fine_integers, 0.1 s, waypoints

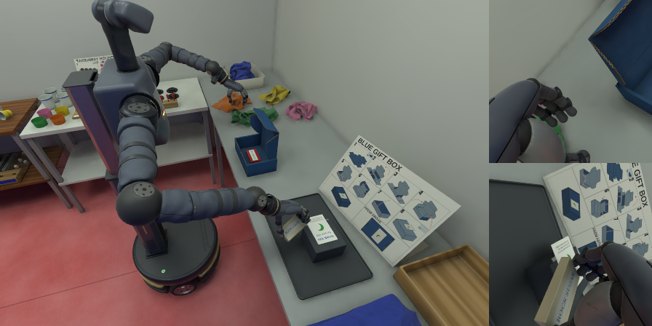R 491 -513 143, 22 -35 -91, 90 43 6, 82, tips 16 -1 125, 21 99 126, 3 94 125, -13 93 122, -26 92 108. L 499 257 220, 9 -5 -99, -94 34 -10, 45, tips 15 -17 124, 21 -77 126, 4 -77 126, -12 -78 122, -27 -80 109. Base. Camera 216 -945 867, 19 73 -66, 96 -27 -2
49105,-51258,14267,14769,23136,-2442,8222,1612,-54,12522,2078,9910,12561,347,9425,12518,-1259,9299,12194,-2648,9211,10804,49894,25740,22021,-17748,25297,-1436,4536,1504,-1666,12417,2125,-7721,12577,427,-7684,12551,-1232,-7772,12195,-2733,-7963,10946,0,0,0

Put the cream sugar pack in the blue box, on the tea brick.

47513,-43604,15180,12019,24501,-1470,6730,1612,2046,12622,1902,8374,12772,448,9102,12523,-1266,9358,12197,-2719,9469,10677,49889,25778,21953,-17707,25266,-1495,4539,1512,-1663,12418,2122,-7726,12575,431,-7688,12548,-1228,-7725,12192,-2786,-7928,10938,-8,0,7
